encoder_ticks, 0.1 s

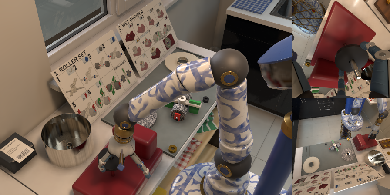R joints 6 7 31 127 -10 39 29, 400 137 1034, 14 1 -99, 99 7 14, 140, tips 0 -111 126, 53 31 147, -53 31 147. Torso joints 587. Base. Camera -43 658 1961, 40 -62 -67, -84 -55 1
2113,2126,2403,3497,1930,2497,2376,140,0,-111,126,53,31,147,-53,31,147,587,0,0,2048

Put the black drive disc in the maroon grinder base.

2099,2133,2396,3533,1893,2433,2417,124,0,-112,127,34,28,147,-34,27,147,587,0,0,2048
